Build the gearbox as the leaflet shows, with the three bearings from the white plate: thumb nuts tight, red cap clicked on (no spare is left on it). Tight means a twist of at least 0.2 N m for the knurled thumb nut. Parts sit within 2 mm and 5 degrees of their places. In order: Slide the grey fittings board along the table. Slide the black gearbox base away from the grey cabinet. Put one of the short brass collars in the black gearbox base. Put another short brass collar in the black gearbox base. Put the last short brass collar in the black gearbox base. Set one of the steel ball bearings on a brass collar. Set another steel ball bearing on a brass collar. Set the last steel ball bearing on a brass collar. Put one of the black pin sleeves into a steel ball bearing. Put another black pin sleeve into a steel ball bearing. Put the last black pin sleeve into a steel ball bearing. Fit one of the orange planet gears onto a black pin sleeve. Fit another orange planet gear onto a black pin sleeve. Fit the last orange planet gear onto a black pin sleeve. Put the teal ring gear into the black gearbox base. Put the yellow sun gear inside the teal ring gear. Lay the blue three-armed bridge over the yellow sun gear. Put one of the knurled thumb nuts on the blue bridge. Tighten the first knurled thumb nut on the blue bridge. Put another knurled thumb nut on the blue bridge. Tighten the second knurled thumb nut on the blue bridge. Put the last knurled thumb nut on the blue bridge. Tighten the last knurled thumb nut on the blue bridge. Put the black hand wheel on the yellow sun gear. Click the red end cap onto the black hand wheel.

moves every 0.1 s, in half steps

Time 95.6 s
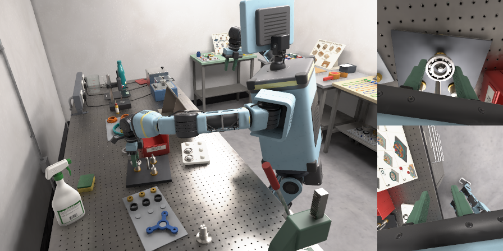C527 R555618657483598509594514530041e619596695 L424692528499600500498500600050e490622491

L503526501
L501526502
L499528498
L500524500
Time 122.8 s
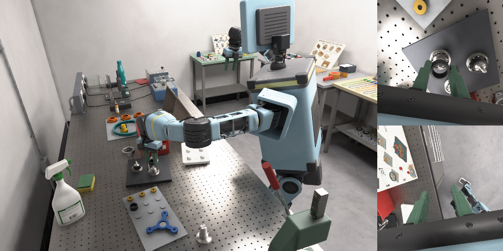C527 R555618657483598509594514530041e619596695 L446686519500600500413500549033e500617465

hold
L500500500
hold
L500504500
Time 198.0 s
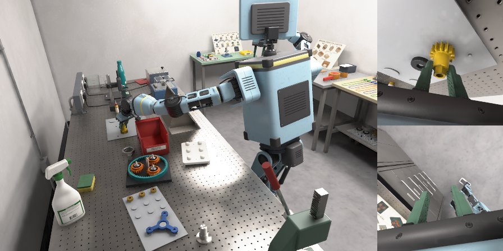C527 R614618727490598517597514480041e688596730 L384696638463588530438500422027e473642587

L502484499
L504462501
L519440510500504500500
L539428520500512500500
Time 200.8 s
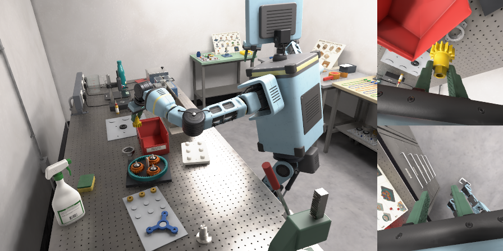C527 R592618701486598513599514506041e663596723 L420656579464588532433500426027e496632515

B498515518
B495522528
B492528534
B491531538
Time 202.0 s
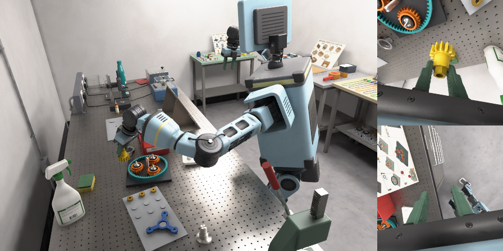C527 R553618662483598509594513531041e616596702 L418656500458588522454501411027e508632458

hold
hold
hold
hold
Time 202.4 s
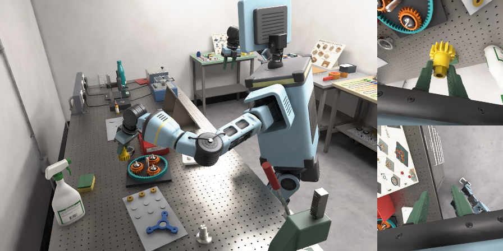C527 R553618663483598509594514531041e617596702 L418656501458588522454500411027e508632459

L510510516500506500500
L522520537500512500500
L533530556500516500500
L539536567500520500500
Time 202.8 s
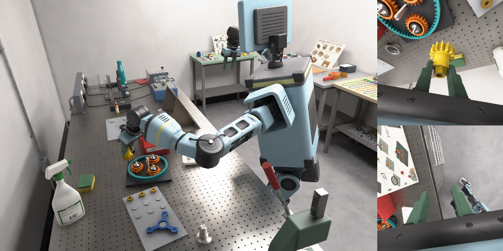C527 R553618663483598509594514531041e616596702 L422660508459588525448500415027e509633458

L542542570500522500500
L542542572500524500500
L542542570502524499500
L539540567502520499500
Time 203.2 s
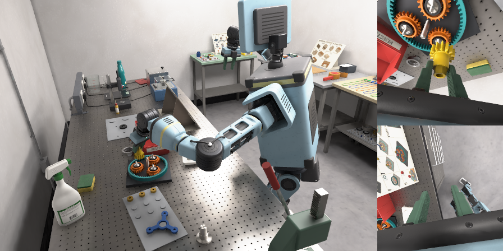C527 R553618663483598509594514531041e616596702 L431669524464588532434500425027e509637458

L531530553500516500500
L521520535500512500500
L510510516
L504502505
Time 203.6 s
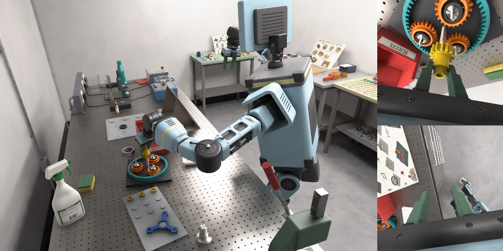C527 R553618663483598509594514531041e616596702 L436674532467588535427500431027e509639460

hold
hold
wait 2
L500510500500496500500
L500522500500492500500
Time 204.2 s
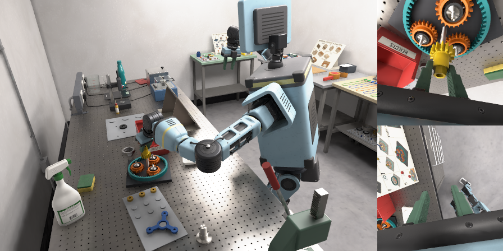C527 R553618663483598509594514531041e616596702 L436675532467588535428501430027e509639460

L500528500500494500500
L500526500
L497530497
L499526496
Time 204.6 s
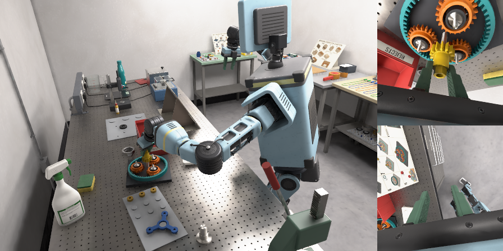C527 R553618663483598509594514531041e616596702 L437681532466588534430501429027e509641459

L499526496
L499526496
L499526496
L499526496
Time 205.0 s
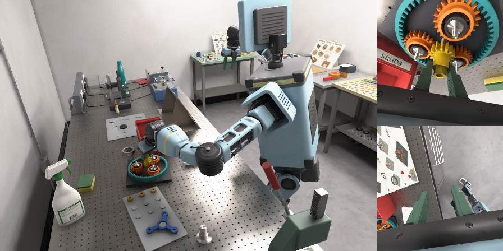C527 R553618663483598509594514531041e616596702 L437686532466588534430501429027e510642459

L497526497
L499524496
L499524496
L499524496
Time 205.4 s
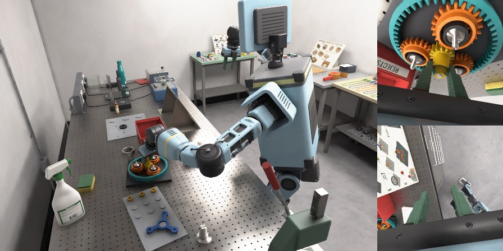C527 R553618663483598509594514531041e616596702 L437692532466588534430501429027e510644459

L499514496
hold
hold
L499502496499500498510
L499502496499500498509
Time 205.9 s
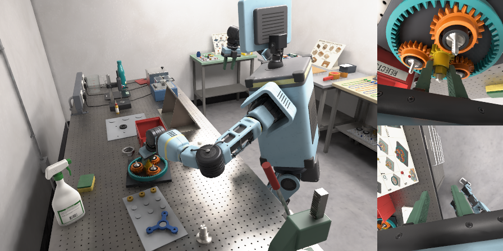C527 R553618663483598509594514531041e616596702 L437693532466588534430501429027e510645460

hold
hold
hold
hold
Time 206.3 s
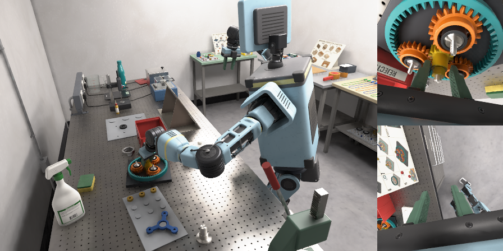C527 R553618663483598509594514531041e616596702 L436694532467588534430501429036e510645460

L500484500
L500456500
L504430486497500499500
L509414465494504496500
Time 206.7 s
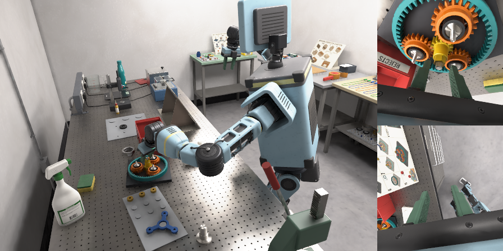C527 R553618663483598509594514531041e616596702 L437685531467588533430501429036e510642459

L515410446491508493540
L518418432490508491540
L520436419490508491540
L523460403490510489540
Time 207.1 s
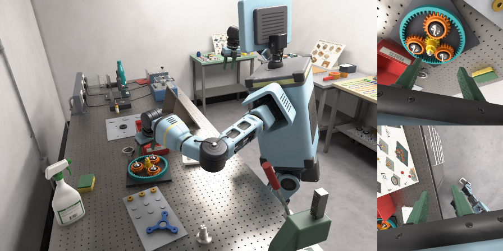C527 R553618663483598509594514531041e616596702 L440668516474592529426500433075e514633453

L524478394488510489536
L525488391488508491500
L526494389488508491500
L526498389488510491500
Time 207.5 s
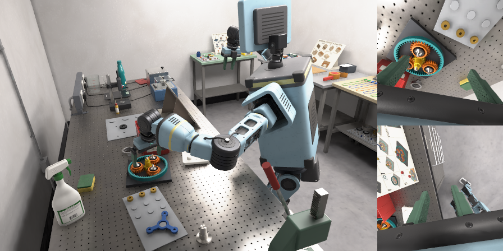C527 R553618663483598509594514531041e616596702 L446664492482596522422500438110e523625444

L525508391488508491500
L525520391488508491500
L525534396488508491500
L522548401488508491500
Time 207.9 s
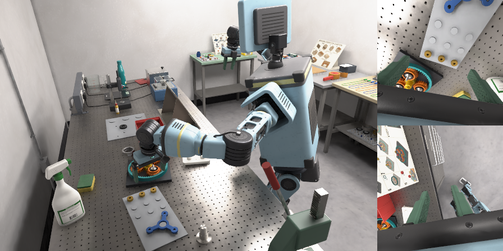C527 R553618663483598509594514531041e616596702 L452668469490598515418500443110e531618439

L520560406487508492500
L519566410487508492500
L519572417487508494500
L518578424487510494500
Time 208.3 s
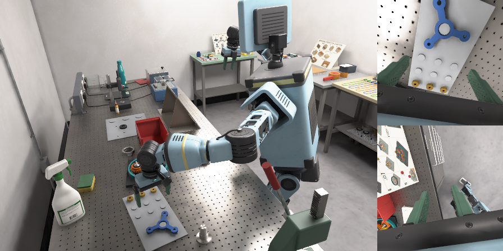C527 R553618663483598509594514531041e616596702 L456682449496600507414500449110e534615438

L515570433489508493500
L512554449492506494500
L506534470
hold
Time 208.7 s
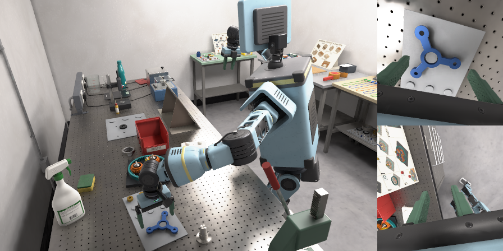C527 R553618663483598509594514531041e616596702 L459695437500600501412501453110e533617438

L500502500498500501500
L500498500
hold
hold
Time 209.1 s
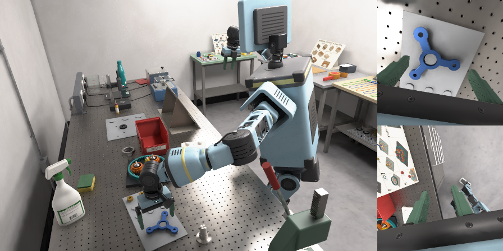C527 R553618663483598509594514531041e616596702 L459695437500600500412500453110e533617438

hold
L499500503
hold
hold
hold
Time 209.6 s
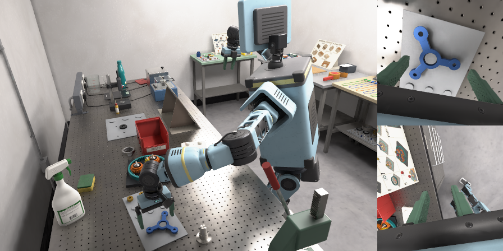C527 R553618663483598509594514531041e616596702 L459695437500600500412500453110e533617438

L498518501500502500496
L494536502
L496540499500502500500
L497534499
